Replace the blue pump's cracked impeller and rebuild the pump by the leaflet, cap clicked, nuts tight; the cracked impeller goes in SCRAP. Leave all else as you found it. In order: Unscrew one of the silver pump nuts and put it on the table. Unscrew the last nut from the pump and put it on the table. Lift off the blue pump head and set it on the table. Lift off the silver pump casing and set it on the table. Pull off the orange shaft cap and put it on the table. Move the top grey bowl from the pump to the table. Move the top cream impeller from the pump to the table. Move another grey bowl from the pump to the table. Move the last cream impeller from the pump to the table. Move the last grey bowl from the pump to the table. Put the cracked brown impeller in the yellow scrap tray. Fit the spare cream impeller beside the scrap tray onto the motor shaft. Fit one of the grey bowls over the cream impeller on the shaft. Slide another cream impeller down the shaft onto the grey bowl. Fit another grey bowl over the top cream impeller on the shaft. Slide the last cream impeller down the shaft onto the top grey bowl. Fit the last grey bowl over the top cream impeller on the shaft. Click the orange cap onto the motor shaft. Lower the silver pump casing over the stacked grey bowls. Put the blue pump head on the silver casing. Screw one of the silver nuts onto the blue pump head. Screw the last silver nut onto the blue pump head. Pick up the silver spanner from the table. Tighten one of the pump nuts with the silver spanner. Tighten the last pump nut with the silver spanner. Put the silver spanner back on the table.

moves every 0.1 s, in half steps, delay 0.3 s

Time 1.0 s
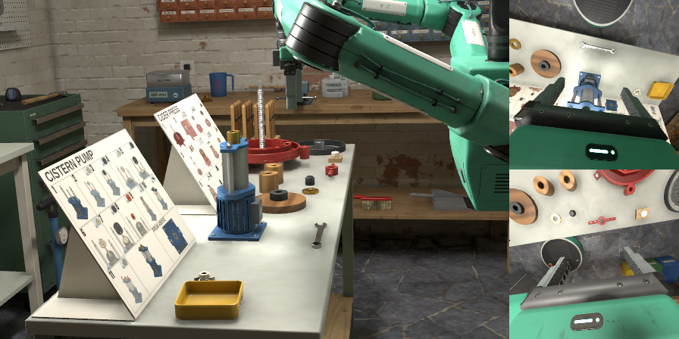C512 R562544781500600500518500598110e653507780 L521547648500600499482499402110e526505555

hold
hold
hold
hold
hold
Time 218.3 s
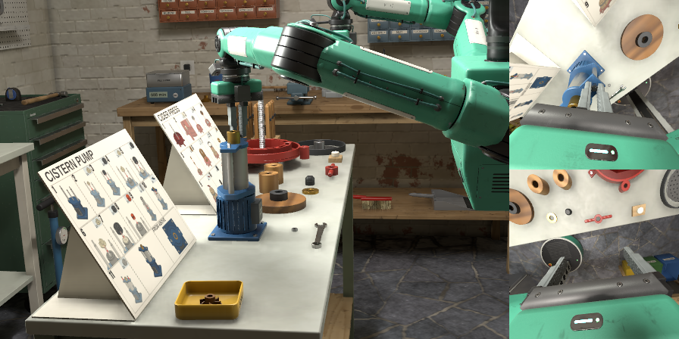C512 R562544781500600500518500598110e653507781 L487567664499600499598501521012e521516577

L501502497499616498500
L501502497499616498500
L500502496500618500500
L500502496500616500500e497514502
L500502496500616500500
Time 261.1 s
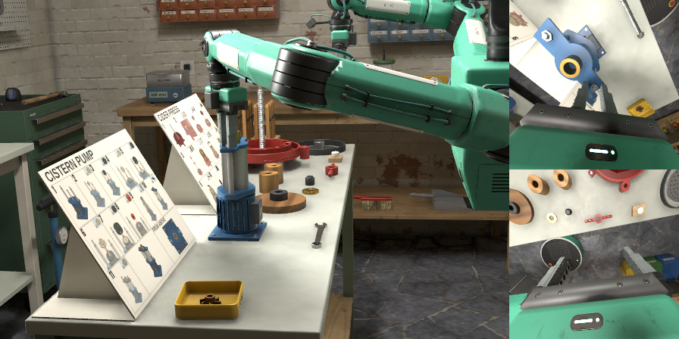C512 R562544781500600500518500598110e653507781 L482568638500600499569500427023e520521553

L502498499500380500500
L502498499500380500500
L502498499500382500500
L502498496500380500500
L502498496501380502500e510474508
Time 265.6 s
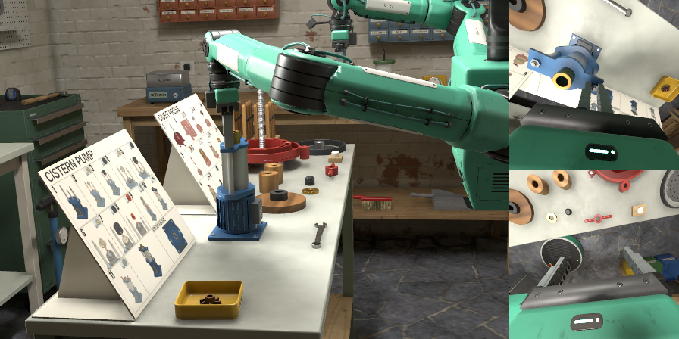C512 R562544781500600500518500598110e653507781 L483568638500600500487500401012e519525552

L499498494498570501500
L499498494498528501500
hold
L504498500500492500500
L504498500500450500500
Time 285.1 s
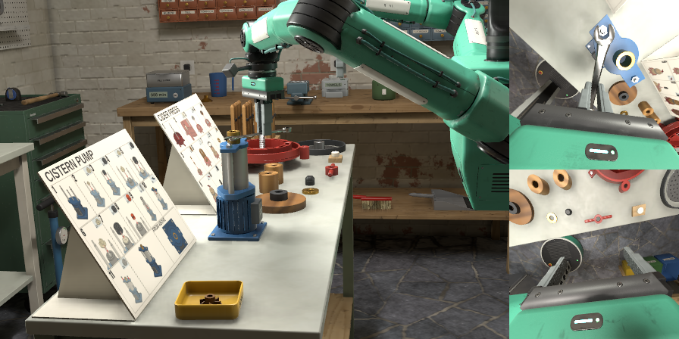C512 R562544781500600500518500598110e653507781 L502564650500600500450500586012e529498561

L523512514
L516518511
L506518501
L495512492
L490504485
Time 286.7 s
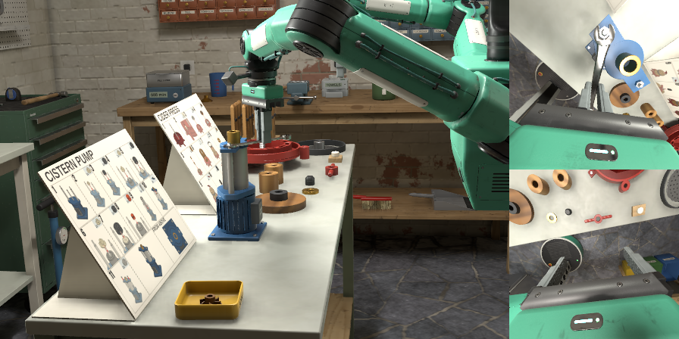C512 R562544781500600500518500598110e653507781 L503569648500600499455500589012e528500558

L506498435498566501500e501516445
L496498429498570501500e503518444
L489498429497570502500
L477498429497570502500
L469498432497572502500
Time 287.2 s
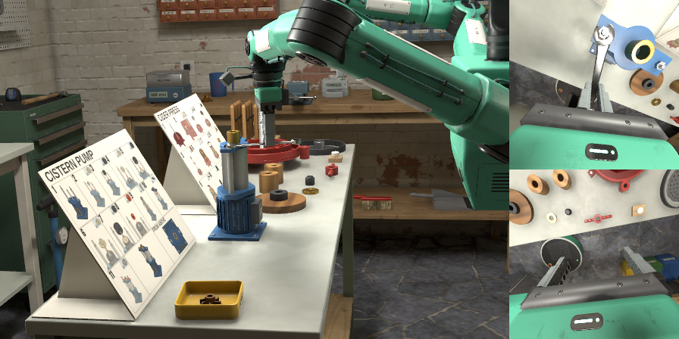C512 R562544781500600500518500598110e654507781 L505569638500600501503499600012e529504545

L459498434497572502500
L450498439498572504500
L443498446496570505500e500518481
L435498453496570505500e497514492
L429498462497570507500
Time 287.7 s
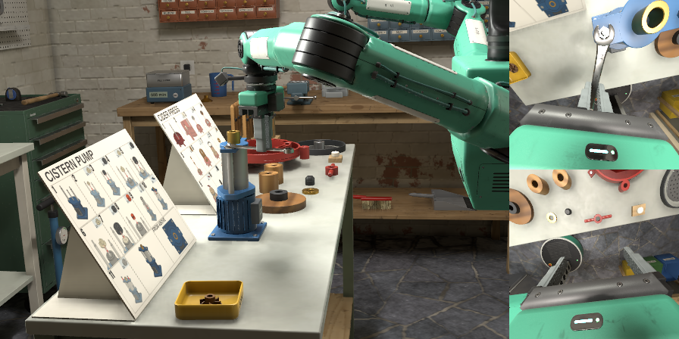C512 R562544781500600500518500598110e653507781 L500568623502600501565498576012e529513533

L424498470499570506500
L420498482500570507500
L418498490500570507500
L418498502501568509500
L421496509501566509500
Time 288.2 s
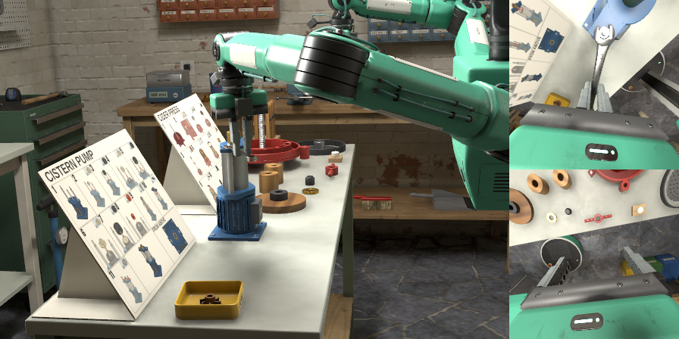C512 R562544781500600500518500598110e653507780 L487568616503600500598497518012e527519532

L430496516501556509500e488502541
L439496519502544511500e490498537
L451496519504532510500
L458498517504522510500
L465498512504512510500
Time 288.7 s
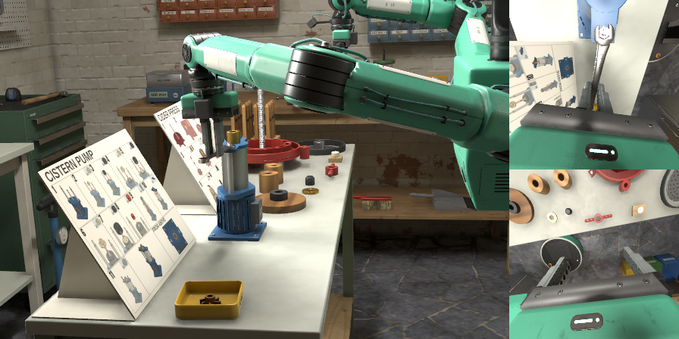C512 R562544780500600500518500598110e653507780 L474568617504600498592495460012e523522542

hold
hold
hold
L487498501504492510500
L497498495504488510500
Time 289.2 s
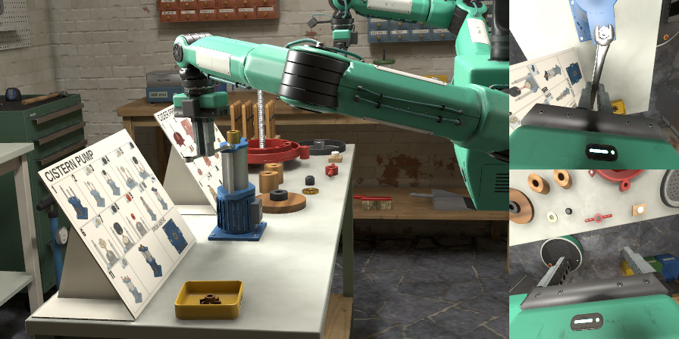C512 R563544780500600500518500598110e653507781 L471568619504600498584495447012e522522544

L504498491504488507500
L506498487503490505500
L503496482
L500496477
L497496473
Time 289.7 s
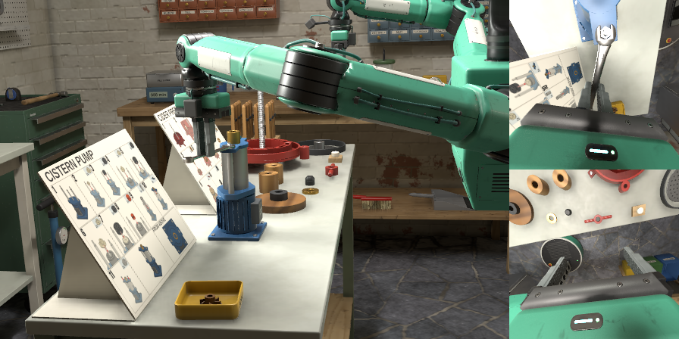C512 R561544781500600500518500598110e653507781 L471569618501600500587499451012e523522540

L495494473
L497480480
L501464494500496500500
L510450515500476500500
L513446536500452500500
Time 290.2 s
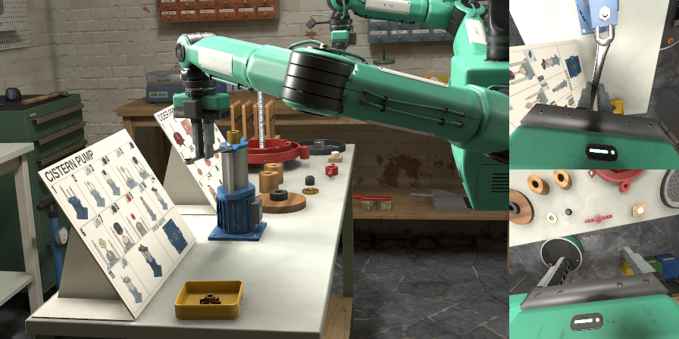C512 R562544781500600500518500598110e653507781 L470567612500600500588500452012e524522536

L519462557500428500500e499464550
L522482569500410500500
L526494576500400500500
L526496576501398502500
L526498576501398502500
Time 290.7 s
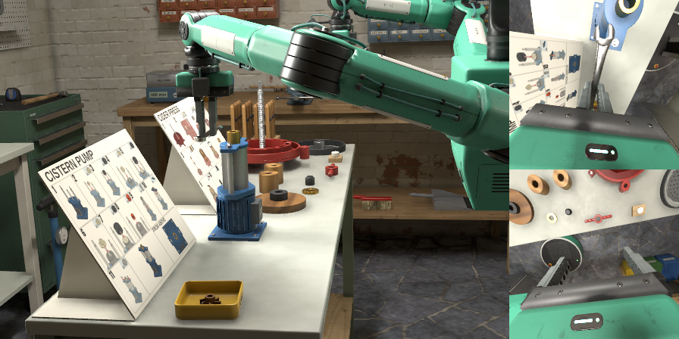C512 R562544781500600500518500598110e654507781 L474557623500600499600500500012e524514545

L526496576501396502500e503476569
L525496574500398500500e507474571
L526496576502398499500
L526496576503398501500
L525496574501398502500
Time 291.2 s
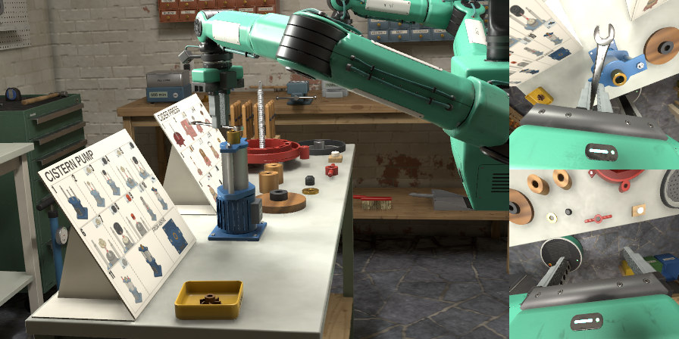C512 R562544781500600500518500598110e653507781 L479557644500600499559501581012e524507562

L525498574500398500500
L526498576500398500500
L526496576500396500500
L526496576501398502500e527486585
L525496574501398502500
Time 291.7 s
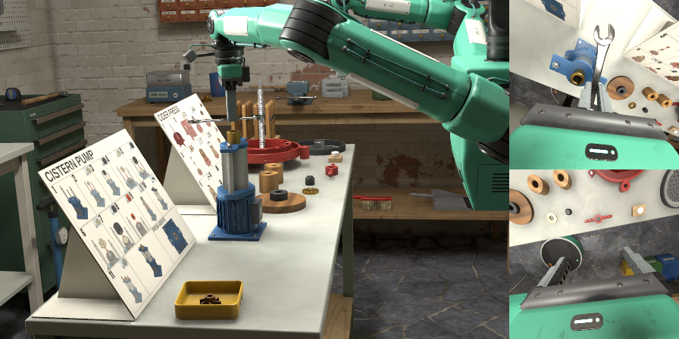C512 R562544781500600500518500598110e653507781 L485557665500600499470501596012e527503581

L524498572500402500500
L522514562500416500500
L517530546500436500500
L509536522501462502500
L505532504
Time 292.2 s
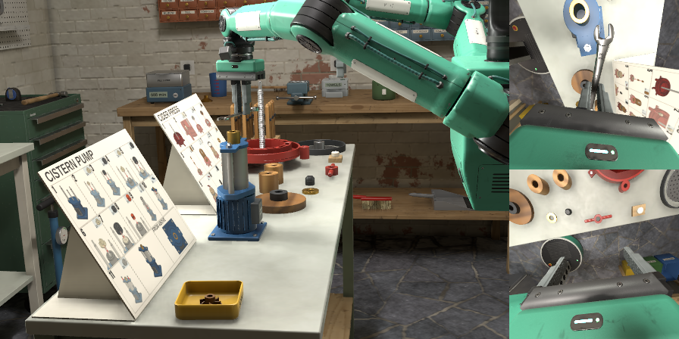C512 R562544781500600500518500598110e653507780 L491558684500600499407500538012e534501601

L502518496
hold
hold
L503498498
L502500499
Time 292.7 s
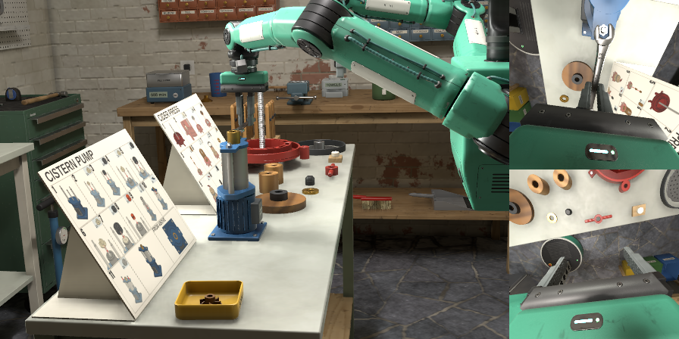C512 R562544781500600500518500598110e653507780 L491565688499600500402499522012e533503604

L501504509502500499500
L501510521
L501518516502500499500
L501518502
L503510486
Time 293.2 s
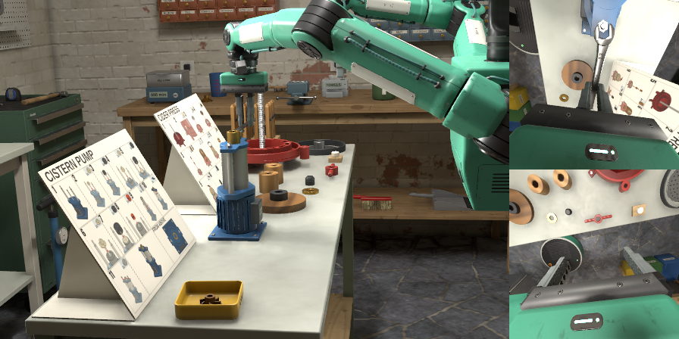C512 R562544781500600500518500598110e653507780 L491566690500600500402500522012e534505606

L503502479
L502498477
L502498477
L502498485
L502498492
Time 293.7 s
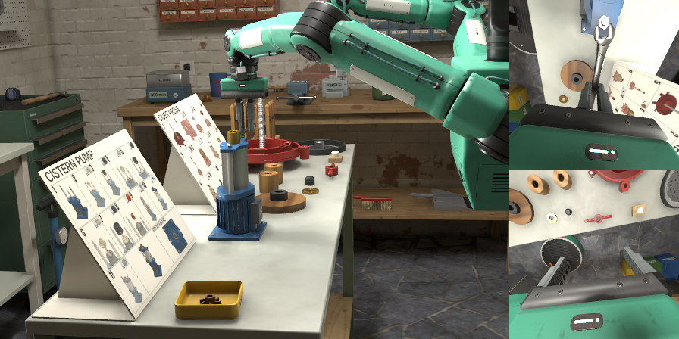C512 R562544781500600500518500598110e653507780 L491569688500600500402500522012e532505604

hold
hold
L510498494504508500500
L522498491506520499500
L531498485503532498500
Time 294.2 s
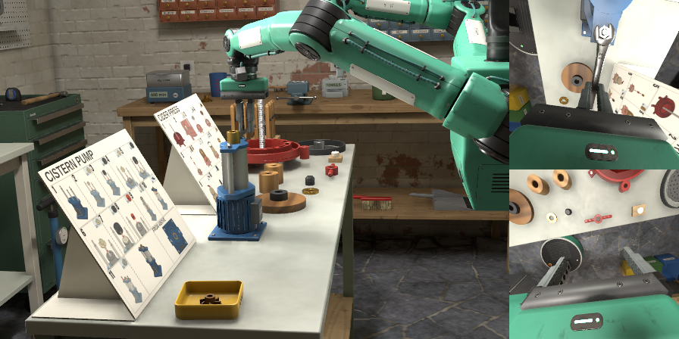C512 R562544781500600500518500598110e653507780 L491569687500600500402500522012e532504602

L538498481501542497500
L546498471501554497500
L549498462499564498500
L549498453499570498500
L543498445499570498500
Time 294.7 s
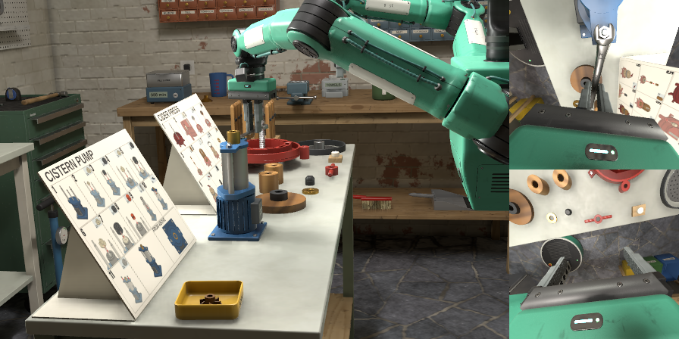C512 R562544781500600500518500598110e654507780 L498569684500600503415499552012e530502594

L537496439497570499500
L530496432496572498500e488504451
L519496429494572499500
L512498424496572500500
L502498423496570500500
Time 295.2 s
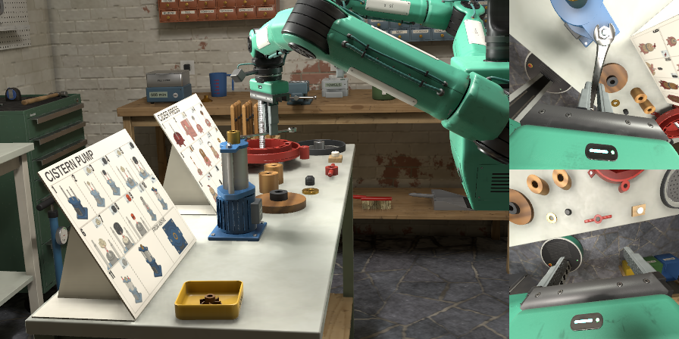C512 R562544781500600500518500598110e654507780 L508569673502600503464498593012e528502580

L492498423496570500500
L480498423494572501500
L471498424494572501500
L460498428495570503500
L450498432495570503500e494516468
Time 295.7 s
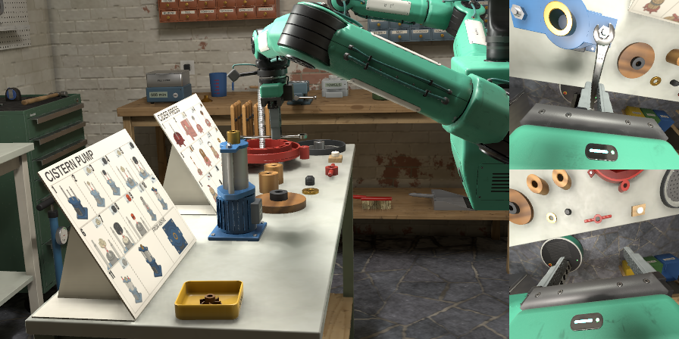C512 R562544781500600500518500598110e654507780 L509569658504600501530498596012e524507564

L443498439493568504500
L438498447494564506500
L437498457497556507500
L443498465497544507500
L450498472495532508500
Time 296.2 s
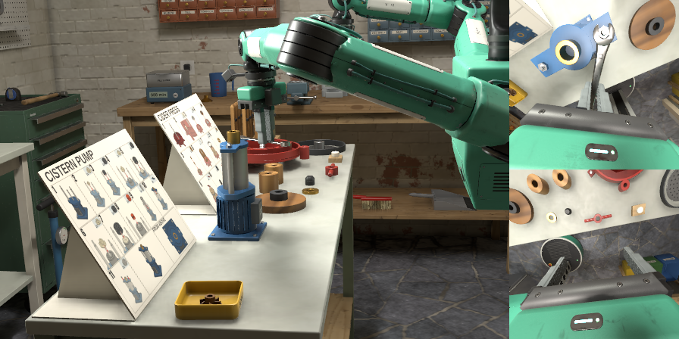C512 R563544781500600500518500598110e653506780 L501569647504600499580497559012e523513556

L456498478495522508500
L462498481
L469498484498502508500
hold
hold
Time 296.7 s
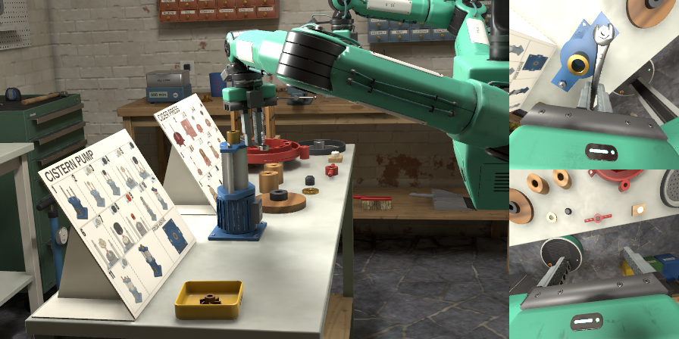C512 R563544781500600500518500598110e653506780 L496569643504600498594497535012e522516555

L467498485498502508500
L464498485498506508500
L462498484498510508500
L460498485498512508500
L460498485498510508500
L463498486498506508500
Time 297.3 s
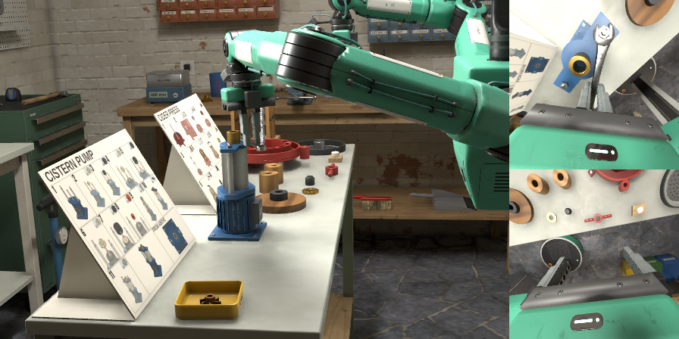C512 R563544781500600500518500598110e653506780 L495569643504600497595497530012e521517555

L466498488498502508500
hold
hold
L481498493498492508500
L494498494498488508500
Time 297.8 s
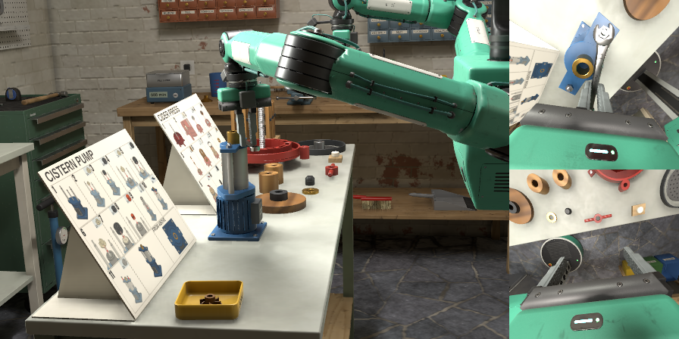C512 R563544781500600500518500598110e653506780 L493569643504600497597497523012e521517556

L505498497500486507500
L512498497499484506500
L515496493
L514496484
L516496476
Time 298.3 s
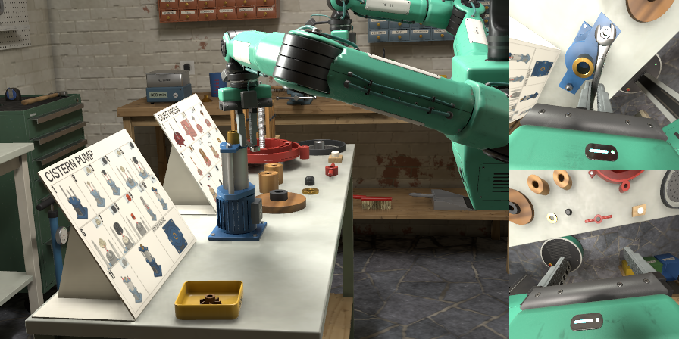C512 R561544781500600500518500598110e653507781 L494569643502600497596499528012e522516555

L516494473
L512480481
L508462490
L512442497500504500500e511472503
L521438496500508500500e513468501
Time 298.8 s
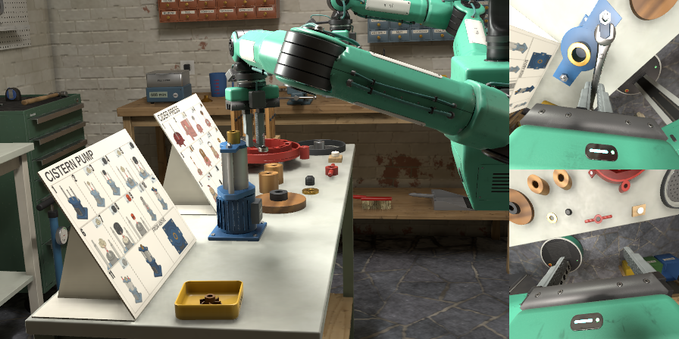C512 R562544781500600500518500598110e653507781 L498568638501600496595500532012e523514550

L541484493500516500500e506490491
L556544491500522500500e497518483
L559584492500524500500e489536483
L552590493502522499500e487538487
L551592494502520499500
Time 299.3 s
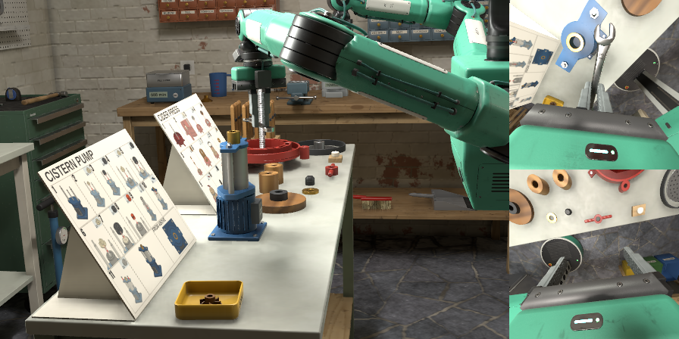C512 R562544781500600500518500598110e653507781 L504560638500600496597501524012e525511548

L552594493500520500500
L552594493500520500500
L550594493500520500500
L550594493500520500500
L551594494500520500500e487542513
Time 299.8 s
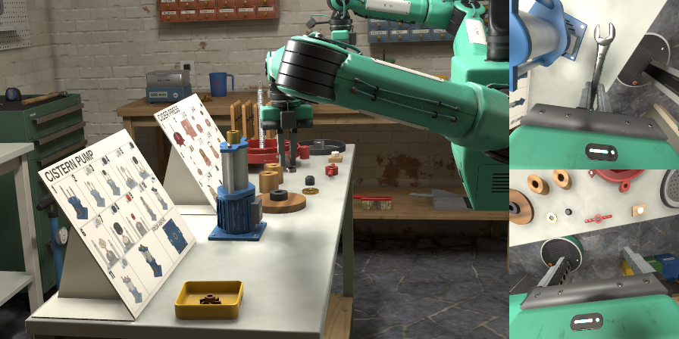C512 R562544781500600500518500598110e653507781 L518585637500600496600500504012e521522546

L546592495500518500500
L537588496500516500500
L523576495
L510558496
L502540496
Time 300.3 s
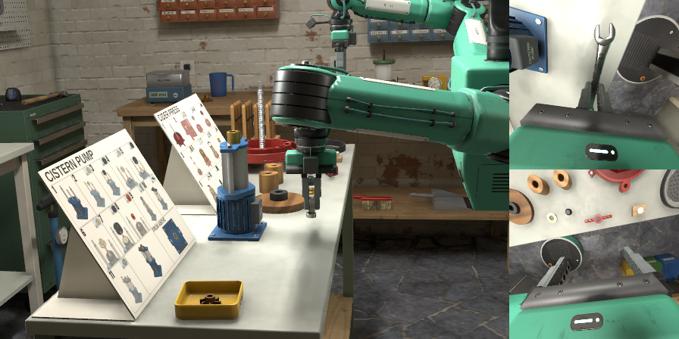C512 R562544781500600500518500598110e653507781 L530610636499600495599500487012e518533549

L502524499503500501514
L502510499
hold
hold
hold
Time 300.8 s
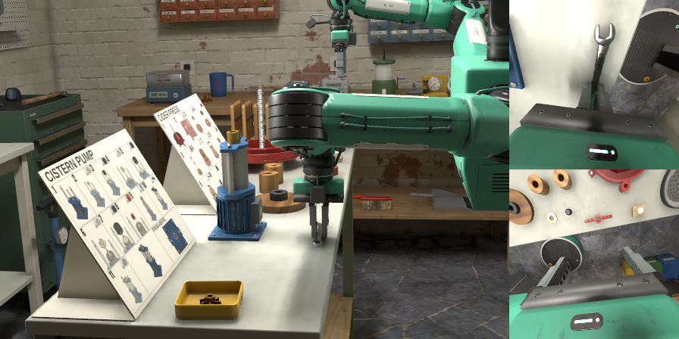C512 R562544781500600500518500598110e653507781 L532622636499600496599500484024e517540550

hold
L501480497
L502460496500500500505
L507436493e507460493
L515420486500500500518e511450484
L531412474e515448472
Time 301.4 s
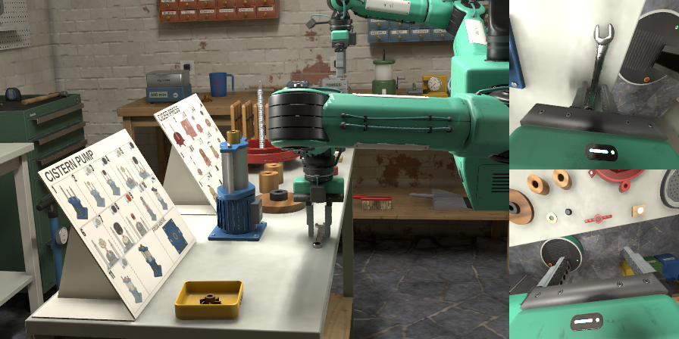C512 R562544781500600500518500598110e653507781 L532619635499600497599500484031e517538549

L546416460500500500514e519454462
L549424458e521456461
L544432461500500500506
L534448472
L523466481
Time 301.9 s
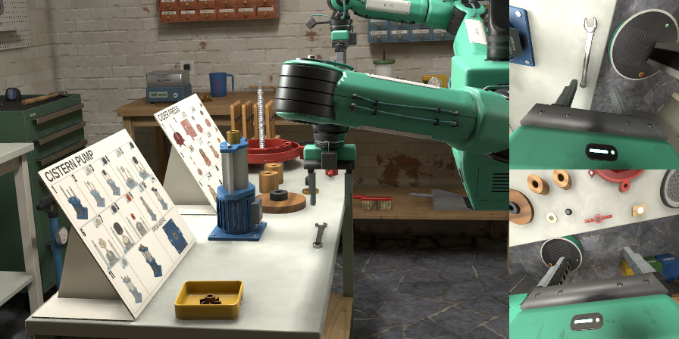C512 R562544781500600500518500598110e653507781 L540598629499600497599501484064e522525541

L513482490
hold
hold
hold
hold
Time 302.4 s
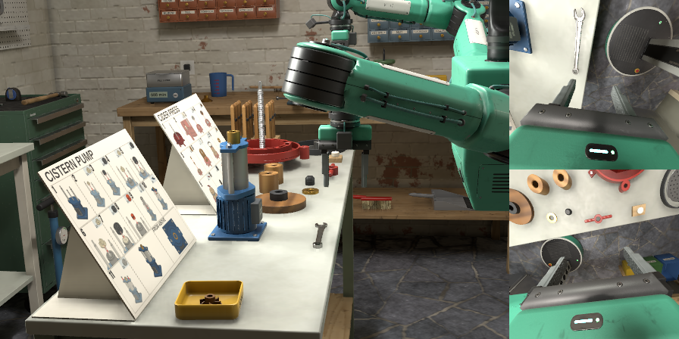C512 R562544781500600500518500598110e653507781 L545590625499600497599501484070e525520537

hold
L503500498
hold
hold
hold
